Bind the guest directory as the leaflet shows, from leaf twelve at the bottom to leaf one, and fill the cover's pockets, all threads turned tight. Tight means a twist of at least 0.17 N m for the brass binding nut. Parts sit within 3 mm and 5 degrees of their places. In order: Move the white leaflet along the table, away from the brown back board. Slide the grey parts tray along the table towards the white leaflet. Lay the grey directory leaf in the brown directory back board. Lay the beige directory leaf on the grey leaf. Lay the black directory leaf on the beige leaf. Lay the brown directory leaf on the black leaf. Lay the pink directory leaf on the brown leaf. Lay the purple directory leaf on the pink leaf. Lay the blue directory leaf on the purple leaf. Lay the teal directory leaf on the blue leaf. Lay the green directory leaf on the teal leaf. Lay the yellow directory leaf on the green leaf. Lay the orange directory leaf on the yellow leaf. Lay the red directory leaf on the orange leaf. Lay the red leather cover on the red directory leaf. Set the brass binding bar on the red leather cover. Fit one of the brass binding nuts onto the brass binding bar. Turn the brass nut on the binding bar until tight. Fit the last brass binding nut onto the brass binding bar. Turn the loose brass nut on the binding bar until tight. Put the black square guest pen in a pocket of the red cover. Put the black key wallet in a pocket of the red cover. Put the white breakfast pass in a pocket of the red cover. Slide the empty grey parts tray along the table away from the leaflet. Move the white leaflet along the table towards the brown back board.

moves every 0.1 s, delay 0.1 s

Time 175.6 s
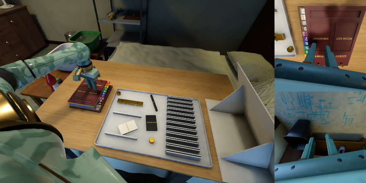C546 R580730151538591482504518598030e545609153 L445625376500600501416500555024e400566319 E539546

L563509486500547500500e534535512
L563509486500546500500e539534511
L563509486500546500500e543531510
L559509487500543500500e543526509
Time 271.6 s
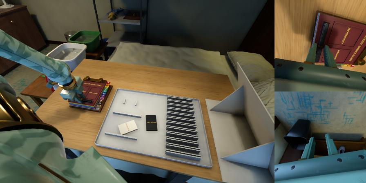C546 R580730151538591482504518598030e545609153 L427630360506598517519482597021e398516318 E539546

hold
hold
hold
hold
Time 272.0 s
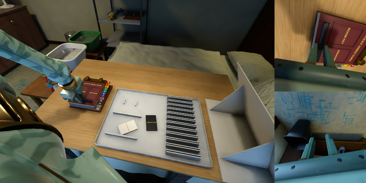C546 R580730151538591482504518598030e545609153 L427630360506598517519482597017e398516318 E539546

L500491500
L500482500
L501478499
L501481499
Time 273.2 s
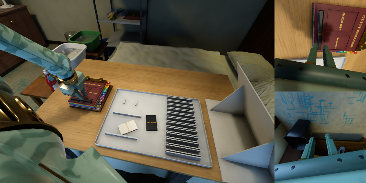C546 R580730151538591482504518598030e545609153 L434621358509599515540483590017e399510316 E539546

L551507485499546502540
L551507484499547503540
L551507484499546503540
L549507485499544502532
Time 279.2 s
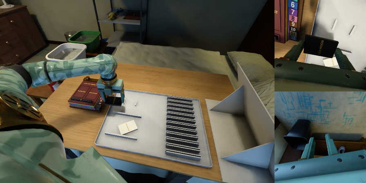C546 R580730151538591482504517598030e545609153 L468626357502600498600498496085e405564324 E539546

L449498523499457500500
L449498523500456500500
L449498523500456500500
L449498523500457500500
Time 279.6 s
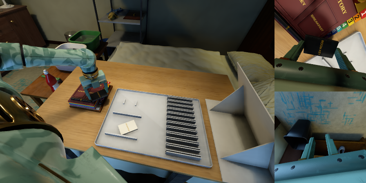C546 R580730151538591482504518598030e545609153 L446625367504600499582497557085e397544322 E539546

L449498524500457499500
L451499523500458500500
L461502517500467500500
L475506511500479500500
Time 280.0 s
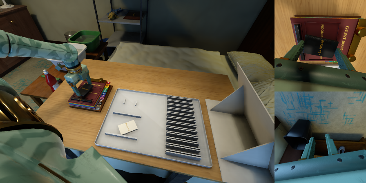C546 R580730151538591482504518598030e545609153 L425625377505600501533497594085e396532320 E539546

L488508505500490501500
L496507501
L500504500
L501501499500500500500
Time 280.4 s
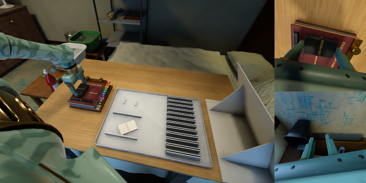C546 R580730151538591482504518598030e545609153 L420628379504600502520497598085e396534321 E539546

hold
hold
L500500500
hold
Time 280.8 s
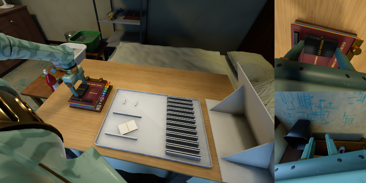C546 R580730151538591482504518598030e545609153 L421628379504600502519497598085e396534321 E539546

hold
L500501501
L499502501
L499503500
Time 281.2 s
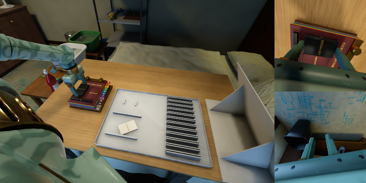C546 R580730151538591482504518598030e545609153 L421629379505600502519497598085e396535321 E539546

L498503498
L496501497
L496500498
L499500500
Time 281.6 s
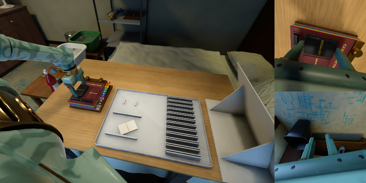C546 R580730151538591482504518598030e545609153 L420630378505600502519497598085e396535321 E539546

L501501501500500500510
L501501501500500500508
hold
L500499500
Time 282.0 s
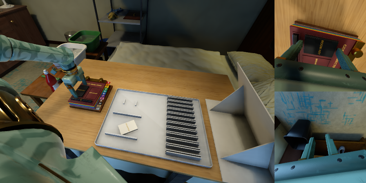C546 R580730151538591482504518598030e545609153 L420630379505600502519498598093e396536321 E539546

hold
hold
hold
hold
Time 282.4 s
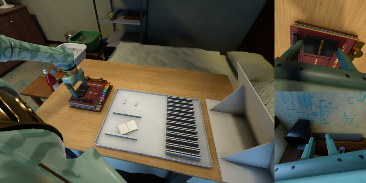C546 R580730151538591482504518598030e545609153 L420630379505600502519497598093e396536321 E539546

hold
L501500500
hold
hold
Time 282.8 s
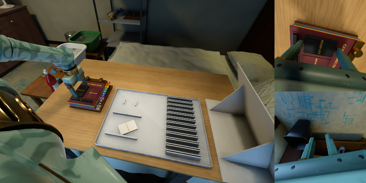C546 R580730151538591482504518598030e545609153 L420630379505600502519497598093e396536321 E539546

hold
L500491500
L502483498
L512480491500497500500
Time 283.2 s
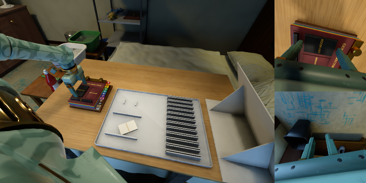C546 R580730151538591482504518598030e545609153 L420628379505600502519497598093e396535321 E539546

L525484482500494500500
L537494473499491501500
L546504467499489501500
L551508464499488501500e506504507
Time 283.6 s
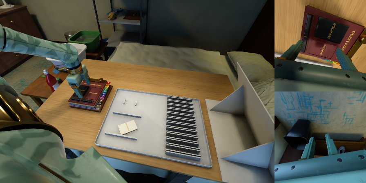C546 R580730151538591482504518598030e545609154 L432623370504600502509498600093e397526320 E539546

L552509463499488500477e503517507
L552510463499488500500
L550509464499488500500e492578493
L549509465500487500500e501594489
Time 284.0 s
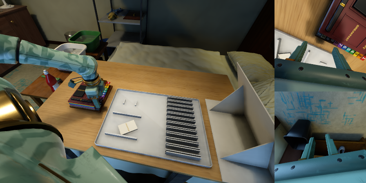C546 R580730151538591482504518598030e545609154 L454627354502600501492499600070e397535322 E539546

L552508466500487500500
L554508465500488501500
L553508465500488501500
L546508469500489500500
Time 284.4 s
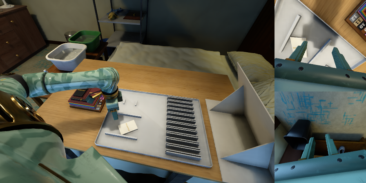C546 R580730151538591482504518598030e545609154 L476631339501600501474499596070e403569320 E539546

L537506473499491500500
L526504481499494500500
L517503488500496500500e516514500
L507502494e508509498
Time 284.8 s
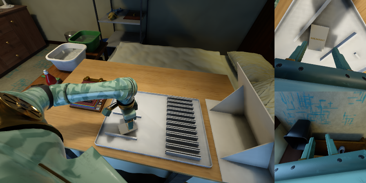C546 R580730151538591482504518598030e545609154 L490633329501600501462500593070e417583322 E539546

L502500498
hold
hold
L499509499499500500500
L499519499
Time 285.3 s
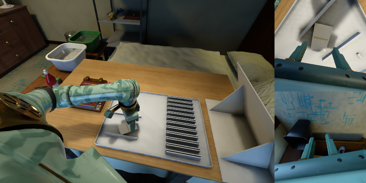C546 R580730151538591482504518598030e545609153 L492634328501600501461500592070e419585322 E539546

L499521499
L499517499500499500500
L500511499
L500505500500500500460
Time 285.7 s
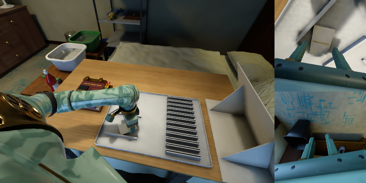C546 R580730151538591482504518598030e545609153 L491642328500600500461500592070e419588319 E539546

L500502500500500500460
L500500500500500500460
L500500500500500500490
L500500500500500500490
L500500500500500500490
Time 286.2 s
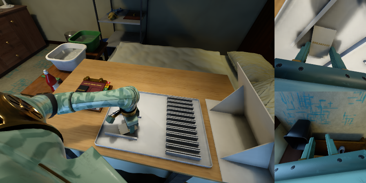C546 R580730151538591482504518598030e545609153 L491643328500600500461501592053e419589318 E539546

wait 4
L499492500
L499483500500501500500
L496475503500504500500
L491472507500510500500
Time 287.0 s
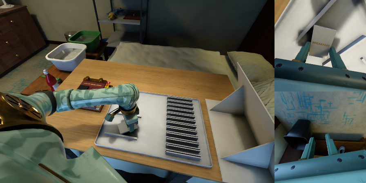C546 R580730151538591482504518598030e545609153 L491638328501600500462501592053e419587320 E539546

L479478518500524500500e482479504
L468488527499537501500e475478498
L462493531499543501500e472476495
L462494532500544501500
